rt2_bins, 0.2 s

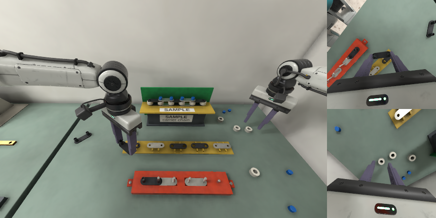R 566 -367 58, 0 0 -100, 64 77 0, 48. L 372 170 92, -10 7 -99, 52 85 1, 63. Base. Camera 153 9 485, 73 8 -68, 11 -99 0

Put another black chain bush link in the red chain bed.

0 128 128 128 128 128 128 160 118 81 128 127 129 154 155 128 128 128
